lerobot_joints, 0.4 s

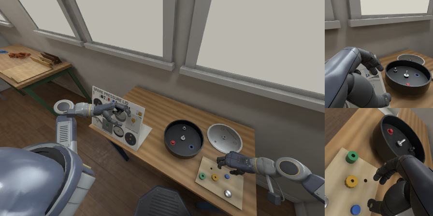R joints 92 84 -123 112 109 -41 -68, 310 -259 959, 0 0 -100, 36 93 0, 37, tips 15 21 124, 24 73 125, 7 73 125, -10 40 66, -21 39 59. L joints 86 35 -50 95 103 -100 -25, 376 275 1121, -10 -72 -68, -80 46 -38, 45, tips 15 -17 124, 24 -77 125, 6 -77 125, -10 -40 66, -22 -39 60. Torso joints 697. Base. Camera 108 17 1557, 65 15 -74, 23 -97 0
{"right_j1.pos": 92.3, "right_j2.pos": 84.1, "right_j3.pos": -122.8, "right_j4.pos": 112.5, "right_j5.pos": 109.3, "right_j6.pos": -40.6, "right_j7.pos": -67.7, "right_grip.pos": 39, "right_thumb_x.pos": 14.8, "right_thumb_y.pos": 20.8, "right_thumb_z.pos": 124.4, "right_index_x.pos": 23.9, "right_index_y.pos": 72.6, "right_index_z.pos": 125.3, "right_middle_x.pos": 6.7, "right_middle_y.pos": 73.2, "right_middle_z.pos": 125.3, "right_ring_x.pos": -9.9, "right_ring_y.pos": 39.8, "right_ring_z.pos": 65.8, "right_little_x.pos": -21.3, "right_little_y.pos": 38.9, "right_little_z.pos": 59.3, "left_j1.pos": 86.0, "left_j2.pos": 34.9, "left_j3.pos": -50.4, "left_j4.pos": 95.0, "left_j5.pos": 103.5, "left_j6.pos": -99.9, "left_j7.pos": -24.9, "left_grip.pos": 47, "left_thumb_x.pos": 15.1, "left_thumb_y.pos": -16.6, "left_thumb_z.pos": 124.0, "left_index_x.pos": 23.5, "left_index_y.pos": -76.6, "left_index_z.pos": 125.2, "left_middle_x.pos": 5.8, "left_middle_y.pos": -76.7, "left_middle_z.pos": 124.8, "left_ring_x.pos": -10.1, "left_ring_y.pos": -40.4, "left_ring_z.pos": 66.4, "left_little_x.pos": -21.6, "left_little_y.pos": -39.4, "left_little_z.pos": 59.5, "t1.pos": 697.0, "forward.pos": 0.0, "left.pos": 0.0, "turn_left.pos": 0.0}

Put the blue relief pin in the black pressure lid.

{"right_j1.pos": 95.3, "right_j2.pos": 79.1, "right_j3.pos": -124.6, "right_j4.pos": 103.9, "right_j5.pos": 112.4, "right_j6.pos": -47.1, "right_j7.pos": -83.8, "right_grip.pos": 39, "right_thumb_x.pos": 14.8, "right_thumb_y.pos": 20.6, "right_thumb_z.pos": 124.4, "right_index_x.pos": 23.9, "right_index_y.pos": 72.4, "right_index_z.pos": 125.3, "right_middle_x.pos": 6.7, "right_middle_y.pos": 73.3, "right_middle_z.pos": 125.3, "right_ring_x.pos": -9.9, "right_ring_y.pos": 39.9, "right_ring_z.pos": 65.7, "right_little_x.pos": -21.1, "right_little_y.pos": 39.0, "right_little_z.pos": 58.9, "left_j1.pos": 86.0, "left_j2.pos": 34.9, "left_j3.pos": -50.5, "left_j4.pos": 94.8, "left_j5.pos": 103.3, "left_j6.pos": -99.9, "left_j7.pos": -25.1, "left_grip.pos": 47, "left_thumb_x.pos": 15.2, "left_thumb_y.pos": -16.4, "left_thumb_z.pos": 124.0, "left_index_x.pos": 23.4, "left_index_y.pos": -76.6, "left_index_z.pos": 125.0, "left_middle_x.pos": 5.8, "left_middle_y.pos": -76.8, "left_middle_z.pos": 124.8, "left_ring_x.pos": -10.2, "left_ring_y.pos": -40.4, "left_ring_z.pos": 66.6, "left_little_x.pos": -20.9, "left_little_y.pos": -39.3, "left_little_z.pos": 59.4, "t1.pos": 698.1, "forward.pos": 0.1, "left.pos": 0.0, "turn_left.pos": 0.0}
